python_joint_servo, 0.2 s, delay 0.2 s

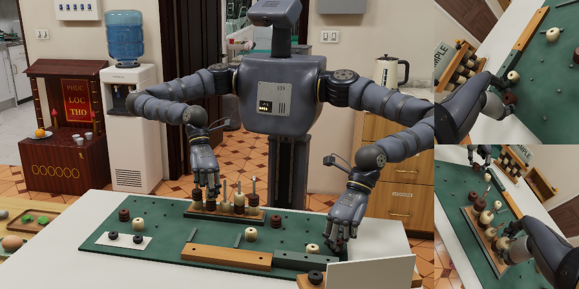R joints 79 39 -83 111 62 -61 34, 524 -53 88, 0 0 -100, 75 66 0, 25, tips 14 26 124, 24 65 125, 6 66 125, -10 43 56, -22 41 51. L joints 69 67 -78 102 68 -49 21, 569 317 41, 0 0 -100, -95 32 0, 25, tips 15 -25 124, 23 -65 125, 6 -65 125, -10 -40 59, -21 -40 53. Torso joints 678. Base. Camera 1493 432 630, -85 -40 -35, -43 90 -2
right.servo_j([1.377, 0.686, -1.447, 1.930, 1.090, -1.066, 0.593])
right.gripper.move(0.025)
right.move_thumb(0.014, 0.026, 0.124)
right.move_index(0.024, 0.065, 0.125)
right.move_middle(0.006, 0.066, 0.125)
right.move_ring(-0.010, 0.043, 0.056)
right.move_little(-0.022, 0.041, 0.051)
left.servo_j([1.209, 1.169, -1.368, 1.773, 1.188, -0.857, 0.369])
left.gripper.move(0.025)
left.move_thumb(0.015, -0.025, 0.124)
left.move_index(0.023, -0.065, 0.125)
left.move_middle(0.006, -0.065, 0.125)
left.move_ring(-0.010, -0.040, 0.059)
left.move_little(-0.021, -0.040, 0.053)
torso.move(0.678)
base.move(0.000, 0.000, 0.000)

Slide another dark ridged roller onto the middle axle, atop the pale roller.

right.servo_j([1.365, 0.686, -1.452, 1.928, 1.075, -1.056, 0.595])
right.gripper.move(0.028)
right.move_thumb(0.014, 0.023, 0.124)
right.move_index(0.024, 0.068, 0.125)
right.move_middle(0.005, 0.068, 0.125)
right.move_ring(-0.010, 0.044, 0.055)
right.move_little(-0.021, 0.041, 0.052)
left.servo_j([1.298, 1.112, -1.357, 1.888, 1.137, -1.003, 0.532])
left.gripper.move(0.010)
left.move_thumb(0.016, -0.035, 0.122)
left.move_index(0.023, -0.061, 0.124)
left.move_middle(0.006, -0.059, 0.123)
left.move_ring(-0.010, -0.041, 0.056)
left.move_little(-0.021, -0.041, 0.052)
torso.move(0.679)
